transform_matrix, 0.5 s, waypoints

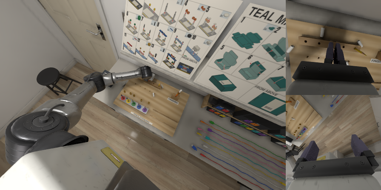R 300 -330 596, 0 0 -100, -39 -92 0, 94. L 589 250 112, 42 6 -91, 14 -99 0, 6. Base. Head 37 69. Camera 205 34 813, 29 22 -93, 60 -80 0
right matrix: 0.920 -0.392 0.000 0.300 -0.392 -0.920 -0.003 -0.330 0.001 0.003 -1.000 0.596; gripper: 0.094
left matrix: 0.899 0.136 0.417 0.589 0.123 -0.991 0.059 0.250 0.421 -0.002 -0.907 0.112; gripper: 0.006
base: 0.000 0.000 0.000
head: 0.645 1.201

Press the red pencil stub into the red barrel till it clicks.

right matrix: 0.920 -0.392 -0.001 0.300 -0.392 -0.920 -0.003 -0.330 0.001 0.003 -1.000 0.596
left matrix: 0.899 0.137 0.416 0.452 0.123 -0.991 0.059 0.270 0.420 -0.002 -0.907 0.166; gripper: 0.000
